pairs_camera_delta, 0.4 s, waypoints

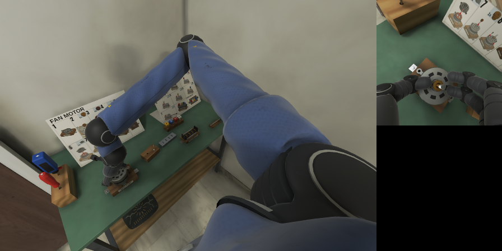R -359 213 718, -41 44 80, 20 -81 55, 28, tips 0 -26 159, 15 24 160, -15 25 160. Base. Camera 758, 0 -73 -69

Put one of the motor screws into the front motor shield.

position x=+11 y=-26 z=-20 rotation rx=-0.1 ry=+1.1 rz=+0.4 grip=+1 thumb thumb_x=+0 thumb_y=+0 thumb_z=+0 index index_x=+0 index_y=+0 index_z=+0 middle middle_x=+0 middle_y=+0 middle_z=+0
